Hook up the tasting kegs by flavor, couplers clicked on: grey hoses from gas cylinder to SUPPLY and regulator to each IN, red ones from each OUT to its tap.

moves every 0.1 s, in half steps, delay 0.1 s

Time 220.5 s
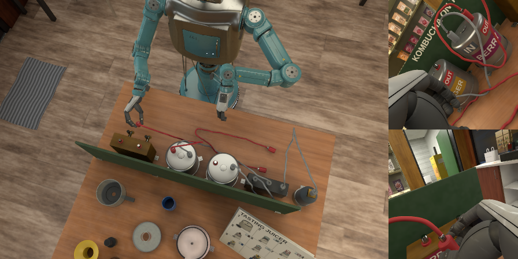C571 R413851380535544417409496459017t514531624i520562625m502563625e409865495 L520853395518597488528507596032t515477625i521430625m504429625e592816425

R478474469470508482500e526508488
R483480476477506486500e524506489
R489488484485504492500e517502493
hold
R500500500498502499500
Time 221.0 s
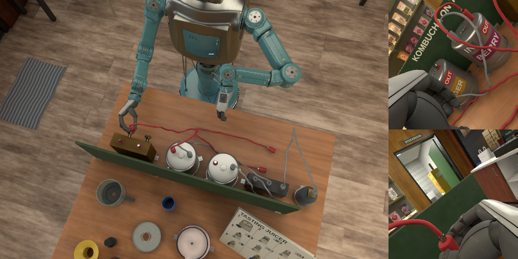C571 R408845374535521409407499464017t514531624i520562625m502564625e414866493 L520853395518597487528507596032t515477625i521430625m504429625e592816425

hold
hold
hold
hold
hold
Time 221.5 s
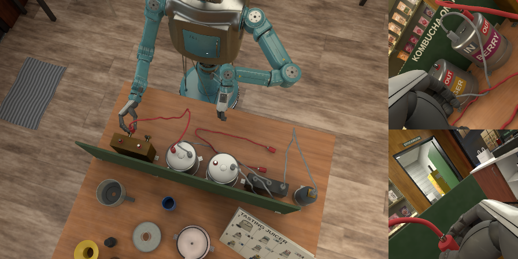C571 R408845374534520408406499465017t514531624i520562625m502564625e414866493 L520853395518597488528507596032t515477625i521430625m504429625e592816425

Rt507549470m503480490
hold
hold
hold
hold
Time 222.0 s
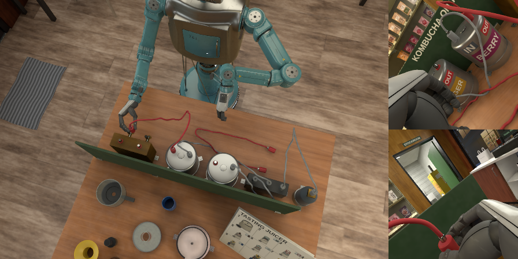C571 R408845374534520408406499465017t514531624i520562625m503564625e414866493 L520853395518597488528507596032t515477625i521430625m504429625e592816425

hold
hold
R501500496502500499500
R509498472506498500500
R520498446511498501500e495470449
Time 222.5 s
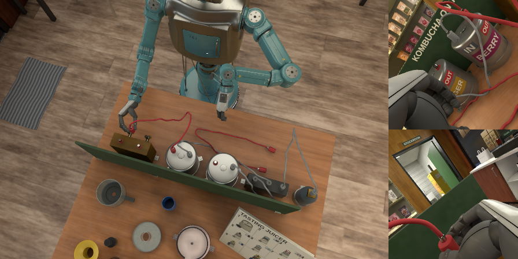C571 R409845371535522409407500464017t514531624i520562625m503564625e414865490 L520853395518597487528507596032t515477625i521430625m504429625e592816425

R528506431515498502500e493458435
R529514429515498502500e496454437
R520520448509498502500e493466456
R510524472e490480480
R502522491e489492497
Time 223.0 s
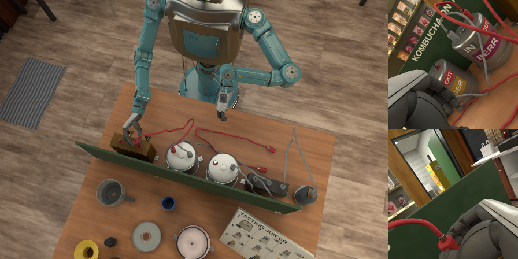C571 R415850357536531412407502463017t514531624i520562625m503564625e413856477 L520853395518597488528507596032t515477625i521430625m504429625e592816425

R499514498e492496502
R500516500e497500503
R500516500
R501512502
hold
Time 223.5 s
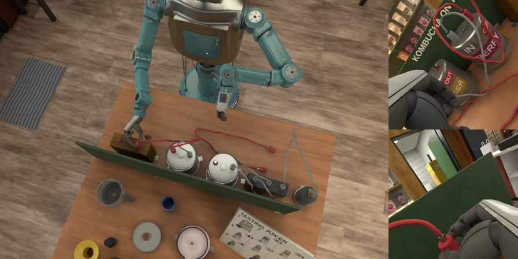C571 R415854357536531412407502463017t514531624i520562625m503564625e412856478 L520853395518597488528507596032t515477625i521430625m504429625e592816425

R500500500
hold
hold
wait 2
R502508499501498504500
R504518501503498510500
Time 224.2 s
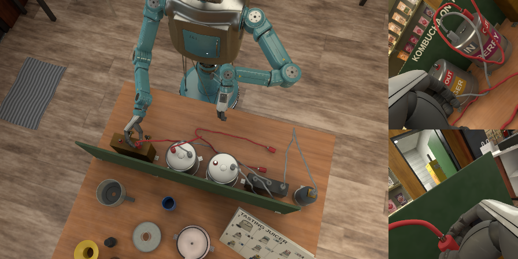C571 R415854357536531412407501463017t514531624i520562625m503564625e412856478 L520853395518597488528507596032t515477625i521430625m504429625e592816425

R506528500503496516500
R509540502505496517500
R511544503506496519500
R512552505507496517500t508549469m502480491
R511554503507496510500
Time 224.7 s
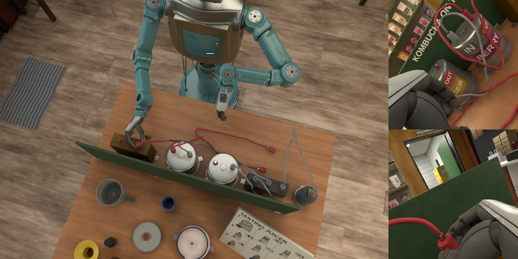C571 R416856357533536413409487460017t517533624i521564625m503565625e412857479 L520853395518597487528507596032t515477625i521430625m504429625e592816425

hold
Rt502544471
hold
hold
hold
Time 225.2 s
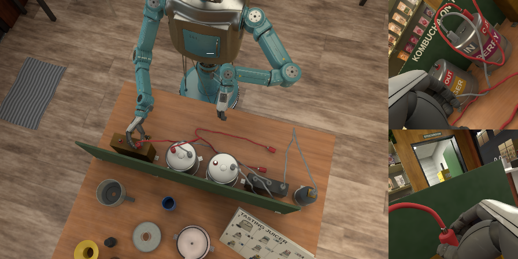C571 R416858357533538413410483459015t523537622i521567626m504567626e412857479 L520853395518597487528507596032t515477625i521430625m504429625e592816425

hold
R506524500
R504512501
R502502501
R501492502
R501492502e491492496
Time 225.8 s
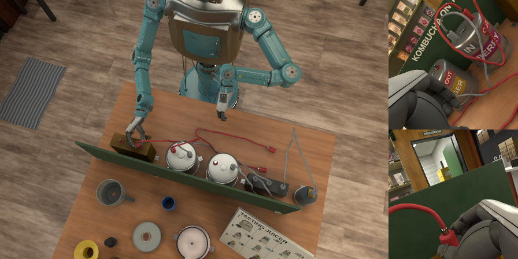C571 R416858357533540415410485458015t521537622i521567626m504566626e411856479 L520853395518597488528507596032t515477625i521430625m504429625e592816425

hold
R501494502
hold
Rt502535481i499471488m501483493 L504502499t500497500i500502501m500502501
R496496501t500513495i500490497m500494498 L521510486t500495499i500502500m500501500
R494498500t499500500i499501500m500501500 L541518469t501483496i499510498m500505499
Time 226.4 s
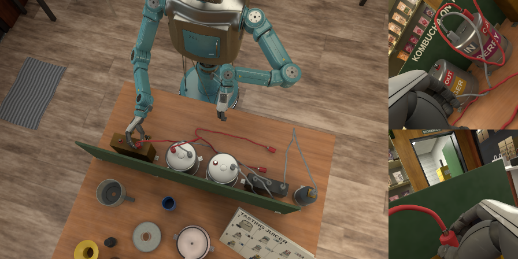C571 R416858357533540415410486458016t521536623i525566626m504566626e410856479 L521853394518597487529507596030t515476625i521431626m504430625e593816426

Rt499500500i496502500 L561526453502498501500t499500500i500501500m500501500
R494500502500502500500t500500499i499503500m500502500 L574534441t500504501
R491500513t501500499i499503500m500503500 L579538435502500499500
R489498533t500496500i499505500m500505500 L579538435502500499500
R485496561t497493500i500502499m500502499 L574538434502500499500
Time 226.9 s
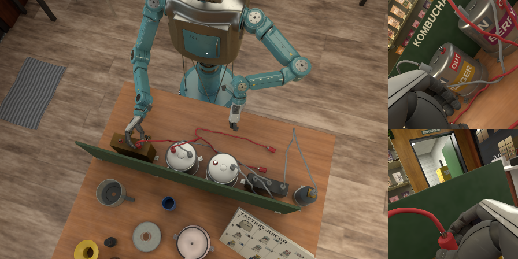C571 R415857358533540414410486458023t520531623i521569626m504569626e410856479 L537860382519598489528505596026t515473624i521433626m504432625e605815434

R487494583t496493501i500499499e458522571 L574538432502500499500t500501500
R494494592t496496501m500499500e458520577 L571540429502500499500
R498494592e463516580 L568540428502498499500
R490496593e464510582 L563542425
R480494594t499500500e460502585 L560542422502500499500
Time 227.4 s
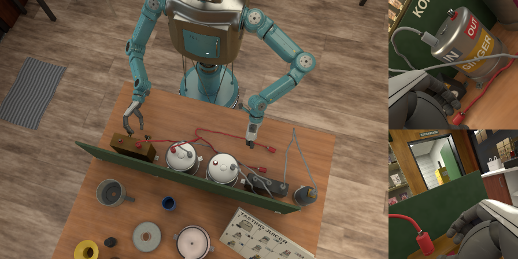C571 R412855381533540414410485459031t516524624i521570625m504570626e398861502 L558872361519598493527502596027t515474624i521432626m504432625e608816438

R475496593e459494587 L553544418
R472496590 L544544416501500498500
R470496590 L529538429
R470496588 L515528445e457506469
R473496572 L506514469e473502481
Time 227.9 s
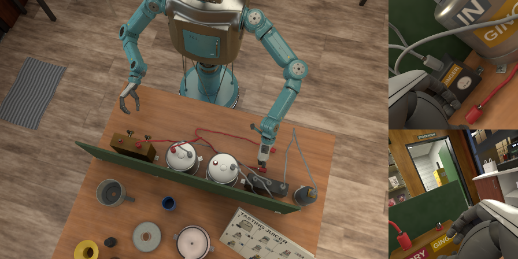C571 R405854403533540414410486459031t515524624i521570625m504570626e390859521 L570882343520598495527500596027t515474624i521432626m504432625e600820431

R480498554
R490500528 L499502498
R497500509
hold
hold
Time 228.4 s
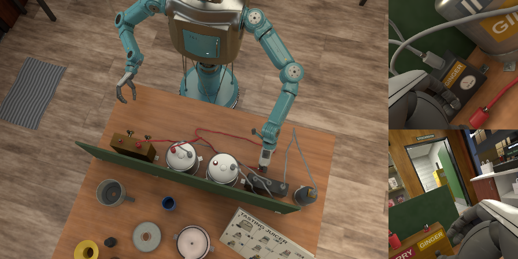C571 R401853415533540414410486458031t515524624i521570625m504570626e385854534 L571884338520598494527500596027t515474624i521432626m504432625e597820429

L495518491
L494538481
L494552481502502501500
L496554487
L498550494
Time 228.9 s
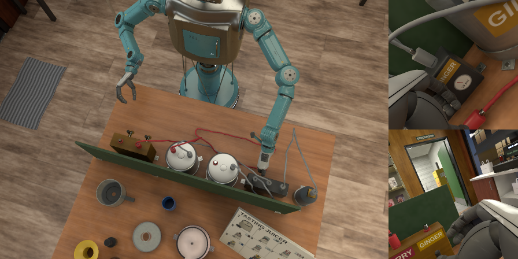C571 R401853415533540415410486459031t515524624i521570625m504570626e385854534 L570892335520598495528499596027t515474624i521432626m504432625e589825426

L499540498
L499530498
L499524498
L500514500
hold
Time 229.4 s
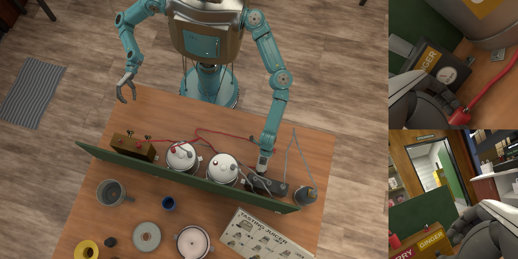C571 R401853415533540414410486459031t515524624i521570625m504570626e385854534 L570901335519598495528500596027t515474624i521432626m504433625e585829426

hold
Lm499499500
Lt500497500i500504500m500502500
Lt500495500i500506500m500505500
Li500506500
Lt500501500i500501500m500505500
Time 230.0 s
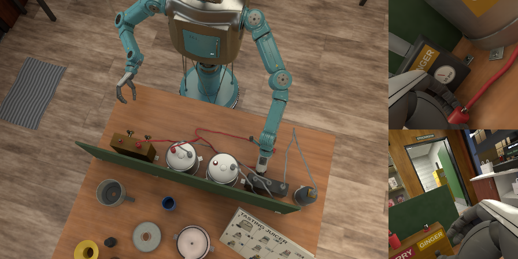C571 R401853415533540414410486459031t515524624i521570625m504570626e385854534 L569902335519598495528500596022t515472625i521436626m504435626e585829426

Lt501489497i499508497m500503498
Lt503469488i499520492m500508496
Lt506453475i499530485m501514493
Lt507451471i498533483m501516493
Li498534482m501517492
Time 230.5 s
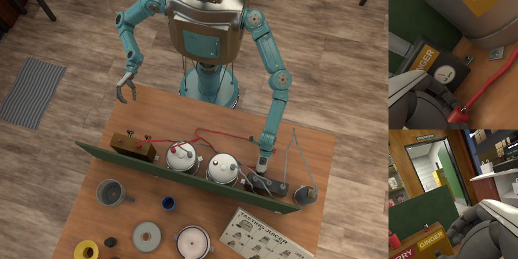C571 R401853415533540414410486459031t515524624i521570625m504570626e385854534 L569902335520598495528499596017t515469624i521438625m505437625e585829426

hold
hold
hold
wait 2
L500496500
L500484506
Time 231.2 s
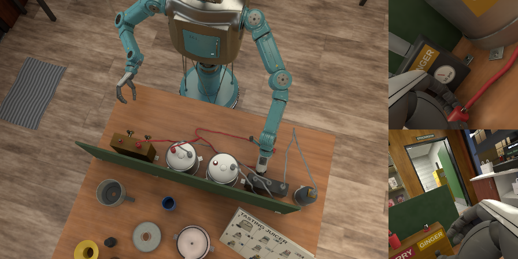C571 R401853415533540414410486459031t515524624i521570625m504570626e385854534 L569901335520598495528499596017t515469624i522438625m506436625e585829426

L498468515
L498448528499498502500
L494432535497496509500
L494432535495490520500
L493442533494486529500e558472535
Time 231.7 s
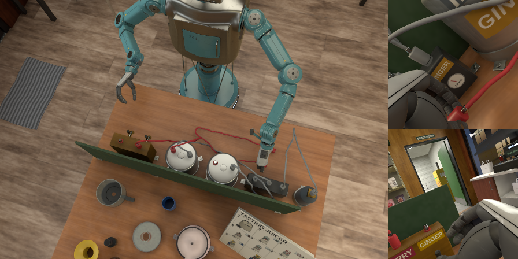C571 R401853415533540414410486459031t515524624i521570625m504570626e385854534 L568888342513599493524504597017t515469624i522438625m506436625e599823432

L493448531493484533500
L491450532493484533500
L489452533493484533500
L489454533493482533500
L486454531493482533500
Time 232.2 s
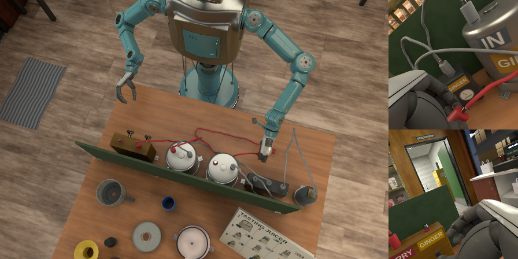C571 R401853415533540415410486459031t515524624i521570625m504570626e385854534 L565875349487598486508515599017t515469624i522438625m506436625e610818440

L484454532493484533500
L482456532492484536500
L482456530492484536500
L476458526493482533500
L470458519493482533500
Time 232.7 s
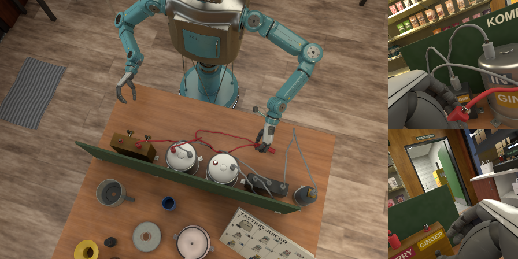C571 R401853415533540414410486459031t515524624i521570625m504570626e385854534 L559862358459587474484522596017t515469624i522438625m506436625e619814451

L464460513491484534500t508453471
L460462507492484536500
L457466502494482535500
L455470497493482533500
L453472491491482534500
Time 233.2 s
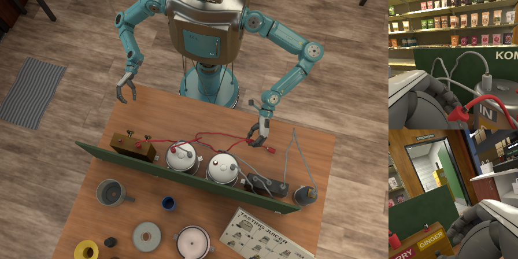C571 R401853415533540414410486459031t515524624i521570625m504570626e385854534 L547851359440569460463520590017t515469624i522438625m506436625e619816451

L450476487491484534500e477532478
L449478484491484534500
L451480481491482534500
L450484479492482536500
L450486477491482534500
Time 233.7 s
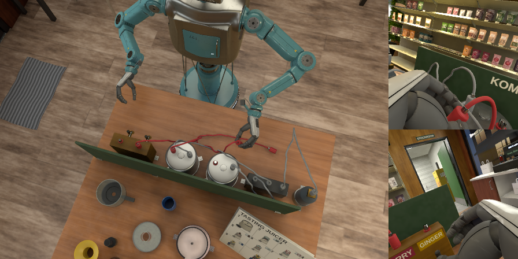C571 R401853415533540414410486459031t515524624i521570625m504570626e385854534 L534845354430545445443512582017t515469624i522438625m506436625e610828445

L449488475493482533500
L451488475493484533500
L458492479493486527500
L470494484494490521500t509453471m499518491
L485496492495494512500
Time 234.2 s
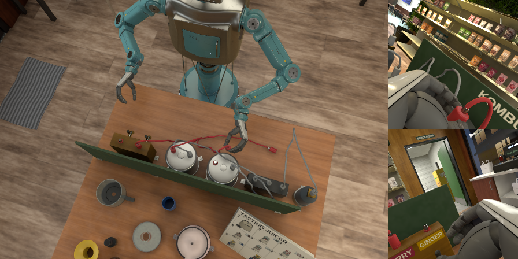C571 R401853415533540415410486459031t515524624i521570625m504570626e385854534 L522841347429522433431500573017t516469624i522438625m505436625e596841440

L493498498
hold
hold
hold
L484500482498500499500
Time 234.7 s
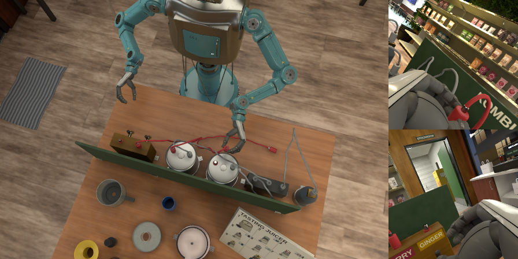C571 R401853415533540414410486459031t515524624i521570625m504570626e385854534 L521841347429520432431500572017t517469624i522437625m504437624e595843440

L465500465495500497500
L450502452494500495500
L450504452494500495500
L462510461
L474516474498500501500
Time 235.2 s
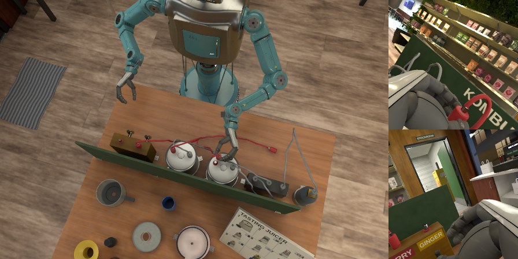C571 R401853415533540414410486459031t515524624i521570625m504570626e385854534 L511842336430520432431505572017t517469624i522437625m504437624e581846433

L488510487t506451470i497536481m501519492
hold
L500500500
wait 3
L500502500
hold
hold
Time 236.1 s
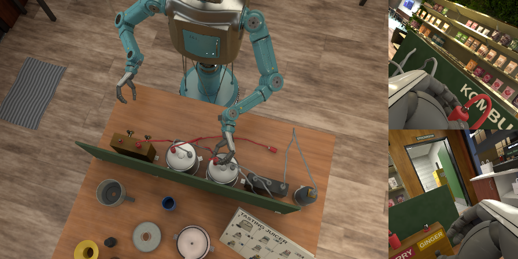C571 R401853415533540414410486459031t515524624i521570625m504570626e385854534 L509844335430519431431505572017t517469624i522437626m503437625e578846433

hold
L500512500e493512506
L500524500e489520512
L499524498e487520512
L499518498e488516510
L500516500e492514509
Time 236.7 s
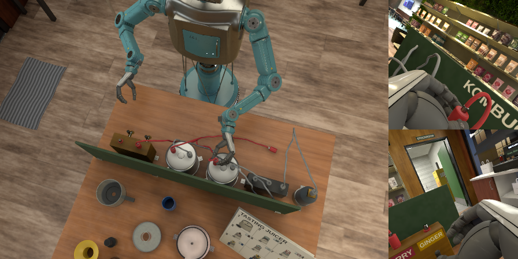C571 R401853415533540414410486459031t515524624i521570625m504570626e385854534 L509847334430519431431505572017t517469624i522437626m503437625e576850435

L500516500
L500510500
L500504500
hold
hold
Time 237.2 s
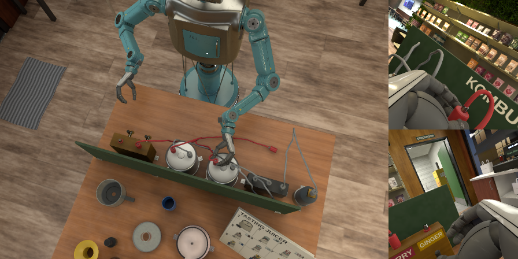C571 R401853415533540414410486459031t515524624i521570625m504570626e385854534 L509850334430519431431505572017t517469624i522437626m503437625e576851436

hold
hold
hold
L496512501498500494500
L494520502499500488500
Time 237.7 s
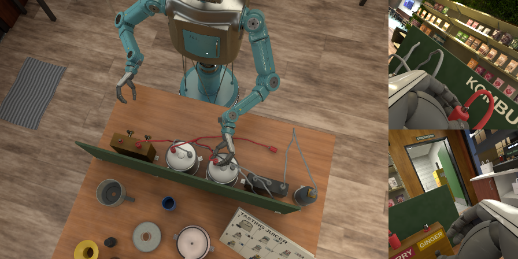C571 R401853415533540414410486459031t515524624i521570625m504570626e385854534 L509850334430519431431505572017t517469624i522437626m503437625e575852436

L493530504497502484500
L491538505497502482500t505450470i497537480m502519491
L490546507499502482500
L488554510501502481500
L488546508
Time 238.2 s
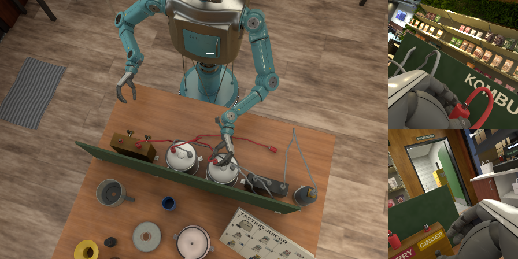C571 R401853416533540414410486459031t515524624i521570625m504570626e385854534 L509853335433525430433519572016t522466623i523435627m505436626e575852437

L489544505i496542479m500522490
hold
hold
L492528500
L496514499e508492493
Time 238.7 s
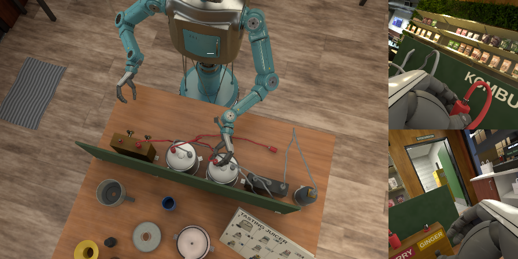C571 R401853416533540414410486459031t515524624i521570625m504570626e385854534 L509854335433526430433522571015t525463623i523432627m507434627e575853437

L497504497506502498500e510488493
L499496496
L499494498
Lt500453470i497543478m498523489
L498498499
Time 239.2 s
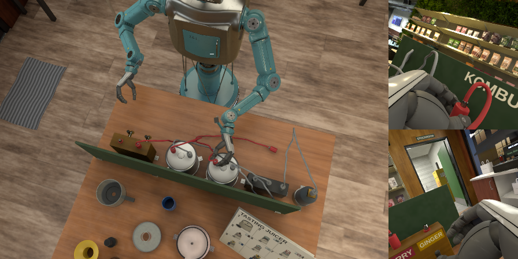C571 R401853415533540414410486459031t515524624i521570625m504570626e385854534 L509853335433529431434521572015t523465624i522434627m507436627e576851436

hold
Lt502453471i498540480
L499500498t499464481i499533485m502516492
L501500496t495488495i500513495m501504497
Lt493508500i500498498m501495499
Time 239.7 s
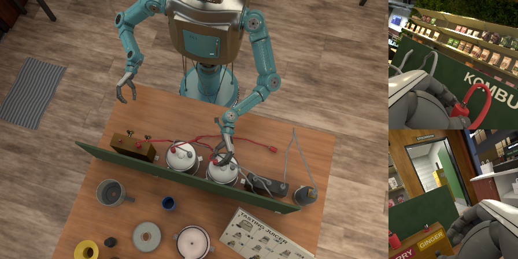C571 R401853415533540414410486459031t515524624i521570625m504570626e385854534 L509853335433528431434521573016t522466624i520434627m503437626e576851436

L504500499t493510500i501496498m501493499
L514498511t493510501i501496499m501493500
L529494527t495508500m500497500
L550490548t496505500
L566490562501502498500m500501500e588484539
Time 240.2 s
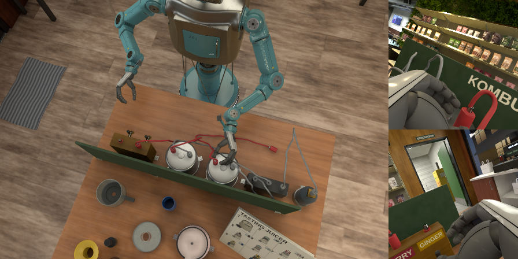C571 R401853415533540415410486459031t515524624i521570625m504570626e385854534 L515852340433529431434520573033t513478624i522430625m504429625e584851439

L565492558502508487500t501500500i500501500
L553496545505514476500t502497500
L544500537507518469500
L544502535507520467500
L545504533507520469500t501499500
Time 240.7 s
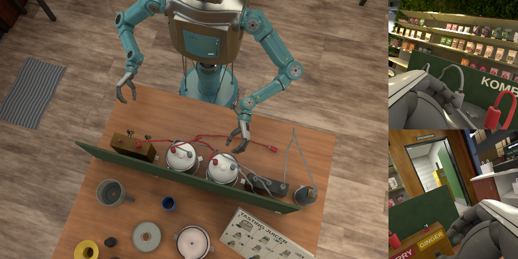C571 R401853415533540414410486459031t515524624i521570625m504570626e385854534 L529851353433546441449529581031t514477624i522431625m504430625e606838446

L546508528507518469500
L548512521507518467500
L549518517507518467500
L548520513507518469500
L547522511507518469500
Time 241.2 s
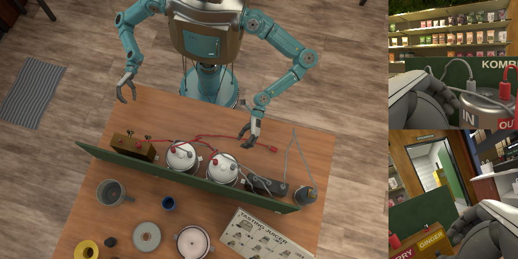C571 R401853415533540414410486459031t515524624i521570625m504570626e385854534 L542856359442568456473535590031t515476624i522431625m504430625e617822451

L547524509509518468500
L546526507509518468500
L545526505507518467500
L545528503507518467500
L544530502507520467500
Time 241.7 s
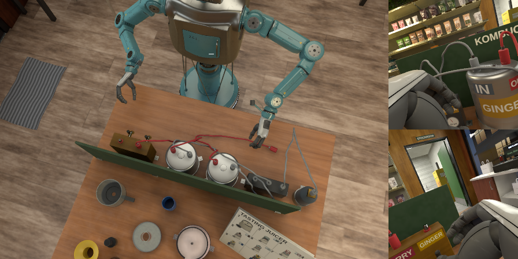C571 R401853415533540414410486459031t515524624i521570625m504570626e385854534 L555864362459586470499533594031t515476624i522431625m504430625e621814454

L544530500507520467500
L544530500507518467500
L544532500507518467500
L544532500507518469500
L542532500507518469500
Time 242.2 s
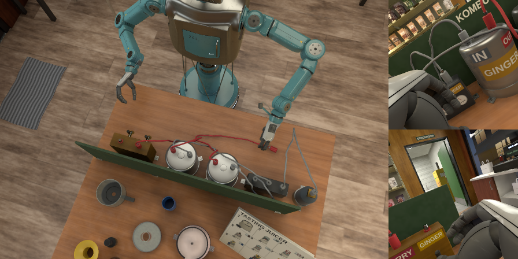C571 R401853415533540414410486459031t515524624i521570625m504570626e385854534 L568872362482597481524523594031t515476624i522431625m504430625e621812453

L541532498507518467500
L541534498509518466500
L541534496507520467500
L539534497507518467500
L535528498507514473500
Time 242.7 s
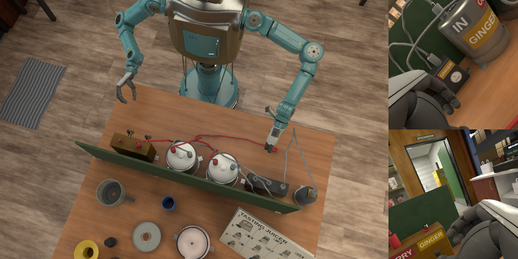C571 R401853415533540414410486459031t515524624i521570625m504570626e385854534 L580882362510599488544506590031t515476624i522431625m504430625e618813450

L525520499505512480500
L514512498
L504504499501502496500
hold
hold
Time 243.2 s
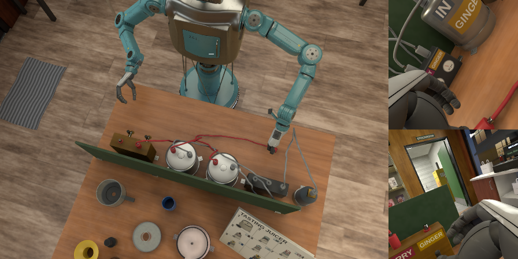C571 R401853415533540414410486459031t515524624i521570625m504570626e385854534 L584884362518598490549500587031t515476624i522431625m504430625e618814449

hold
hold
L507518502498498501500
L512538505498496501500e497504497
L510552505500494500500
L505554503500494500500
